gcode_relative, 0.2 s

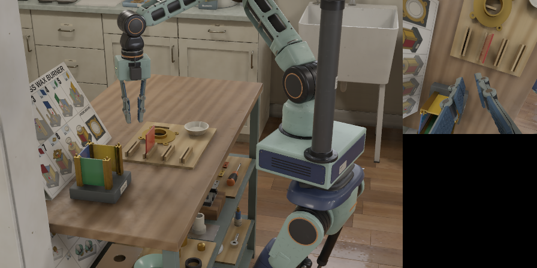R 486 223 170, 2 2 -100, -63 -78 -3, 24. Base. Camera -626 1504 882, 51 -75 -42, -83 -56 -1

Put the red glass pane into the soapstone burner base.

G91 G1 X-0.2 Y-29.8 Z-2.4 A0.1 B-0.2 C-13.4 S24.0
